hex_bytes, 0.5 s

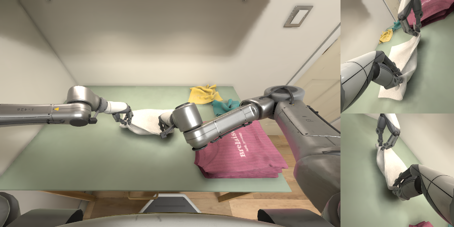R -17 494 310, 1 100 -5, -53 5 85, 0, tips 19 50 133, 26 67 135, 6 62 136, -11 59 132. L -227 498 372, 0 100 0, -85 0 -53, 0, tips 17 -43 134, 24 -59 136, 7 -57 137, -11 -51 131. Base. Head 0 49. Camera 1328, 0 75 66, 100 0 0

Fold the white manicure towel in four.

7708CC7D27E27E4761FFF8008008008008008008008008008008008007C57EB8027FD7F2792FFF800800800800800800800800800800800800800800800800800
